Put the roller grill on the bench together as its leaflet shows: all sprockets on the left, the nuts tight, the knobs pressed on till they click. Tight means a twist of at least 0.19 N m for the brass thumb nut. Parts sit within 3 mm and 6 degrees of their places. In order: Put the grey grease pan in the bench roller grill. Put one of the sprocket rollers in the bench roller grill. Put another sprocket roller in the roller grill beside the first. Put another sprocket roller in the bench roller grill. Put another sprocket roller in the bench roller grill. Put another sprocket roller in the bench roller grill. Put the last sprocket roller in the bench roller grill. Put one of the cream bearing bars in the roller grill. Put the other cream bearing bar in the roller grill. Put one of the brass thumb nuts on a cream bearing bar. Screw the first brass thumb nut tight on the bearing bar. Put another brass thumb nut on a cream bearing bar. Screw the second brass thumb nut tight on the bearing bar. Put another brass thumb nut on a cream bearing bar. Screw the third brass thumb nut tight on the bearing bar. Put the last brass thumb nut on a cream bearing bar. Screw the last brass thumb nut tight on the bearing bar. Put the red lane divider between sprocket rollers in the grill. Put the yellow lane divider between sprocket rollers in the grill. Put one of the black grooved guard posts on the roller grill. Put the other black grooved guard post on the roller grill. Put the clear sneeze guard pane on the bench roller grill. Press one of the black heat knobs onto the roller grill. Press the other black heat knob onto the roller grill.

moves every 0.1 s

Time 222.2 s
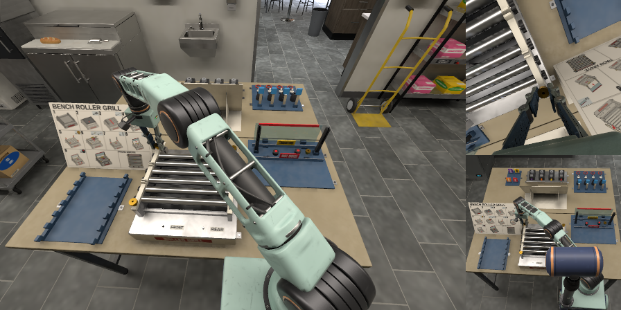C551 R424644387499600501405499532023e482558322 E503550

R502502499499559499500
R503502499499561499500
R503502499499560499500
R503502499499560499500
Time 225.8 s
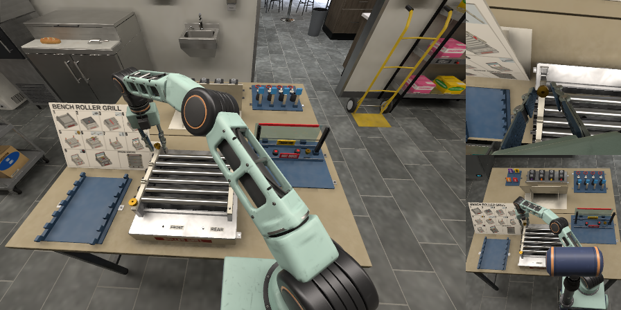C551 R425644387500600500596500528038e491562330 E503550

R500500500500487500500
hold
hold
R500500499500501500477
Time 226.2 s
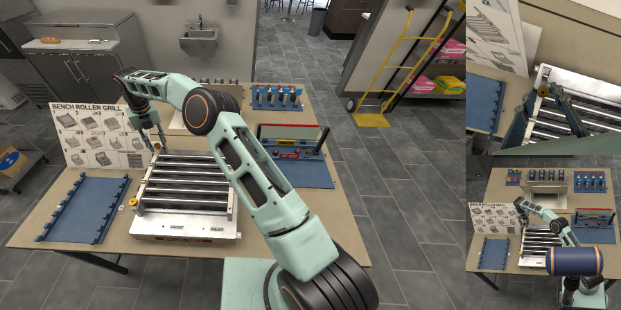C551 R425644387500600500588500548038e491562331 E503550

R500500500
hold
hold
hold
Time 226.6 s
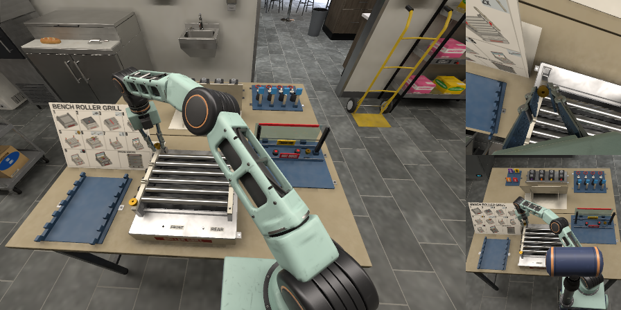C551 R425644387500600500588500547024e491562331 E503550

R500500500
R500500500500504500500
R500500500500523500500
R500500500500544500500
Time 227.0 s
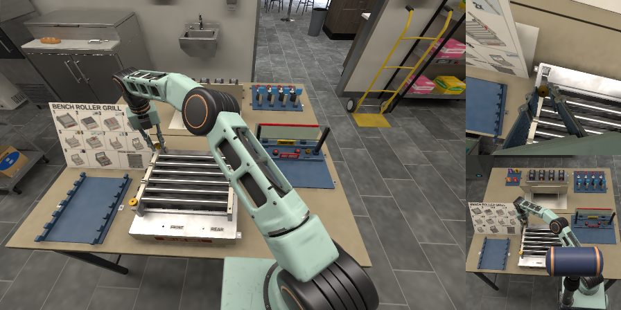C551 R425644387500600500594500534024e491562330 E503550

R500500500500554500500
R501500500499554500500
R501501500499555500500
R502501500500555500500
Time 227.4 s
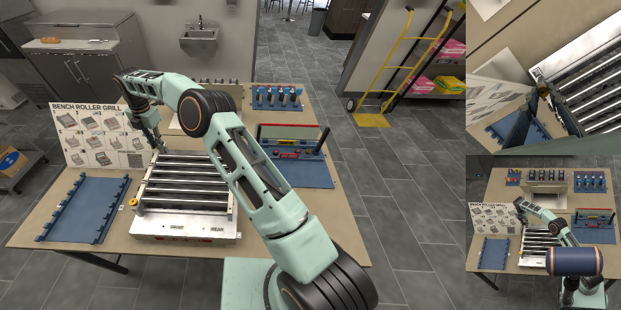C551 R424644387499600500589501455024e489561329 E503550

R502501500500555499500
R502501500499555499500
R503501500499557499500
R503501499499555499500
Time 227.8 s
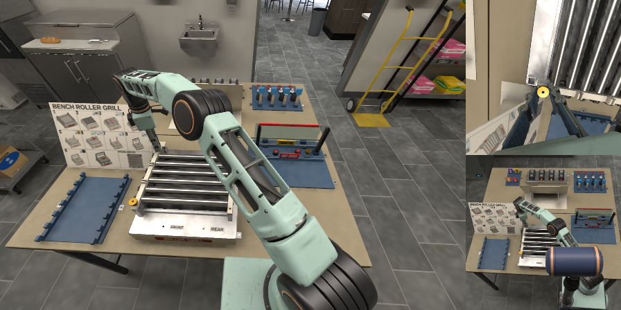C551 R424644387499600501528501404024e487560327 E503550

R503501499499556499500
R503501498499555499500
R504501498499556499500
R504501498499556499500
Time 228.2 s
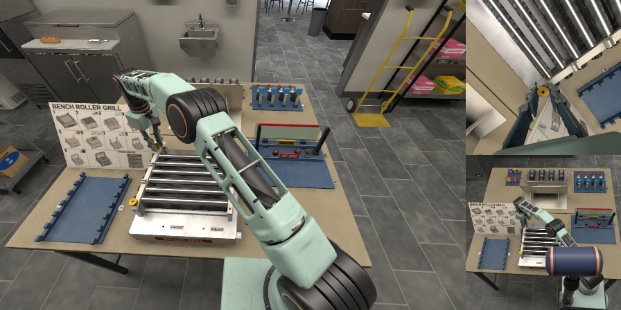C551 R424644388499600501448501415024e485559324 E503550

R503501497499556499500
R503501497498556499500
R503501497498556500500
R503501497499554500500
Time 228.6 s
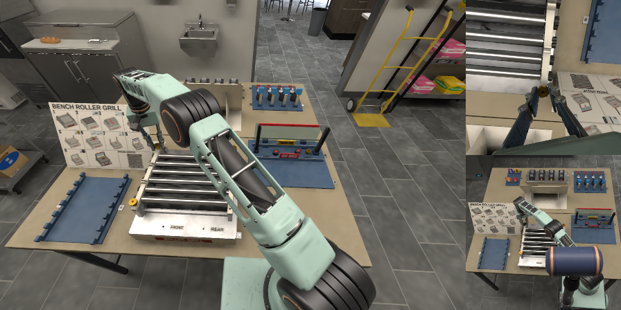C551 R424644388499600501402500481024e483559322 E503550

R503501497499550499500
R502501497499542499500
R502501497499533499500
R502501497499527499500
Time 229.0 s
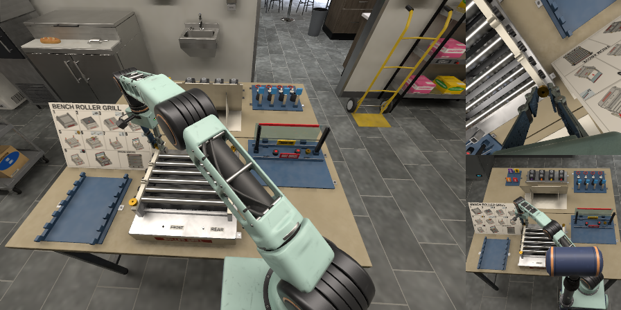C551 R424644388499600501410499543024e481559321 E503550

R502501497499525499500
R502501497499524499500
R502501497499525500500
R502502498499523500500
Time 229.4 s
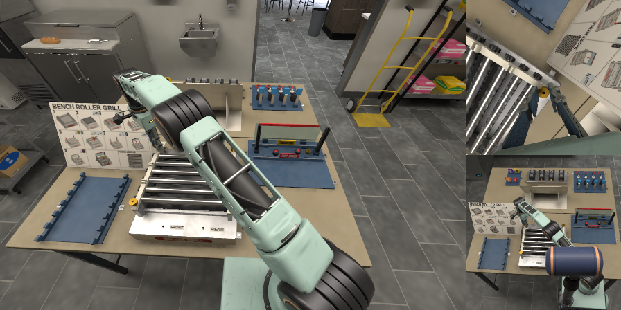C551 R424644387499600501432499573024e480558320 E503550

R503501499499517499500
R503501499500512499500
R502501498500509499500
R502501498499507499500
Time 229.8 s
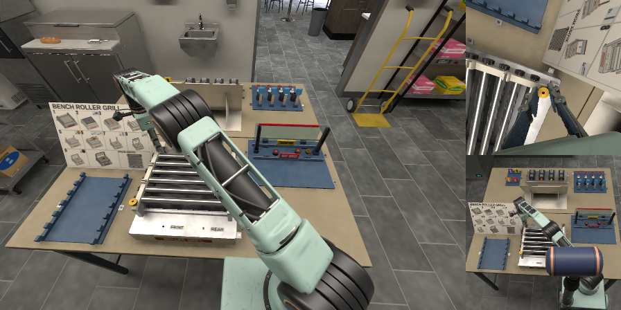C551 R424644388500600501448499586023e479559320 E503550

R502501498499507500500
R502501498500509500500
R502501498500514499500
R503501499499520499500
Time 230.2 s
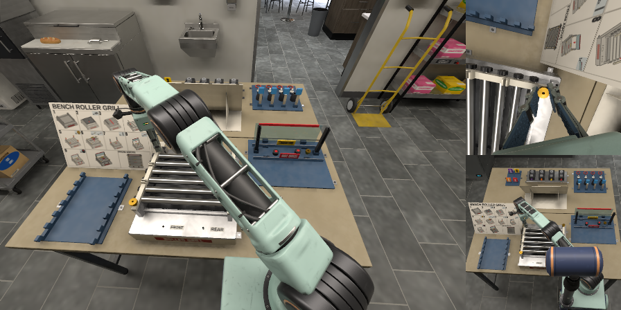C551 R424644387499600501459499591023e479559319 E503550

R503501499499524500500
R503501498499524500500
R500500500500500500500
hold
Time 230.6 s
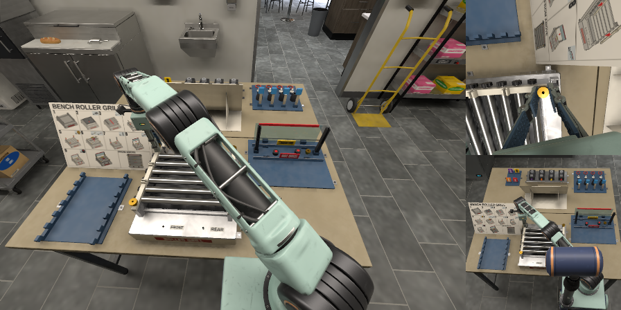C551 R424644388499600500482499598023e478559319 E503550

hold
hold
hold
R500500500500500500511
hold
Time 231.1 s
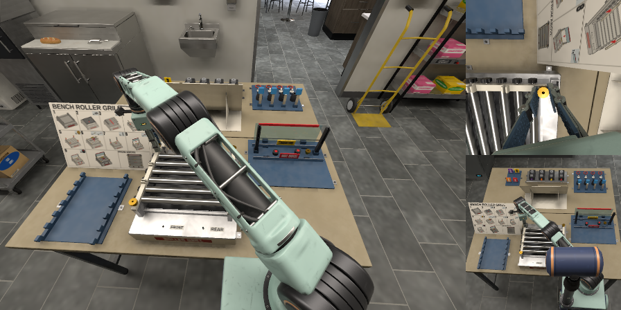C551 R424644388499600500478499598027e478559319 E503550

hold
hold
hold
R500490500
